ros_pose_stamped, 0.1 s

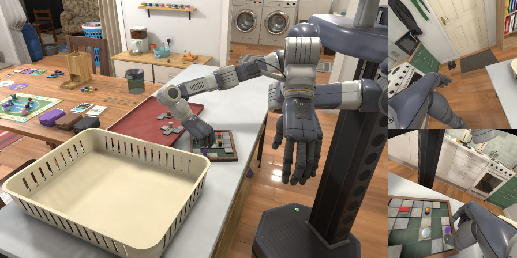R 515 -135 63, -16 -16 -97, -65 76 -2, 17, tips 15 24 125, 15 69 126, 6 43 73, -10 41 65, -22 40 58. L 506 294 283, 10 -6 -99, -36 -93 3, 96, tips 15 12 123, 21 -106 124, 4 -106 125, -13 -107 122, -28 -104 102. Base. Camera 855 699 659, -29 -81 -51, -94 34 -1
right_pose: {position: {x: 0.5155, y: -0.1351, z: 0.0632}, orientation: {x: 0.343, y: -0.932, z: 0.048, w: 0.103}}
right_gripper: {position: 0.0171}
right_thumb: {thumb_x: 0.0153, thumb_y: 0.0240, thumb_z: 0.1247}
right_index: {index_x: 0.0154, index_y: 0.0692, index_z: 0.1259}
right_middle: {middle_x: 0.0065, middle_y: 0.0431, middle_z: 0.0735}
right_ring: {ring_x: -0.0099, ring_y: 0.0408, ring_z: 0.0655}
right_little: {little_x: -0.0218, little_y: 0.0396, little_z: 0.0583}
left_pose: {position: {x: 0.5061, y: 0.2942, z: 0.2833}, orientation: {x: 0.982, y: -0.180, z: 0.053, w: 0.023}}
left_gripper: {position: 0.0960}
left_thumb: {thumb_x: 0.0150, thumb_y: 0.0120, thumb_z: 0.1231}
left_index: {index_x: 0.0211, index_y: -0.1057, index_z: 0.1242}
left_middle: {middle_x: 0.0040, middle_y: -0.1062, middle_z: 0.1253}
left_ring: {ring_x: -0.0126, ring_y: -0.1069, ring_z: 0.1215}
left_little: {little_x: -0.0281, little_y: -0.1044, little_z: 0.1022}
base: {forward: 0.0000, left: 0.0000, turn_left: 0.000}

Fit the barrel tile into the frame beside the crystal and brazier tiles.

right_pose: {position: {x: 0.5182, y: -0.1630, z: 0.0730}, orientation: {x: 0.270, y: -0.956, z: 0.068, w: 0.094}}
right_gripper: {position: 0.0180}
right_thumb: {thumb_x: 0.0156, thumb_y: 0.0243, thumb_z: 0.1247}
right_index: {index_x: 0.0153, index_y: 0.0691, index_z: 0.1259}
right_middle: {middle_x: 0.0064, middle_y: 0.0435, middle_z: 0.0741}
right_ring: {ring_x: -0.0099, ring_y: 0.0403, ring_z: 0.0659}
right_little: {little_x: -0.0217, little_y: 0.0397, little_z: 0.0591}
left_pose: {position: {x: 0.5061, y: 0.2939, z: 0.2833}, orientation: {x: 0.982, y: -0.180, z: 0.053, w: 0.022}}
base: {forward: 0.0000, left: -0.0001, turn_left: -0.001}
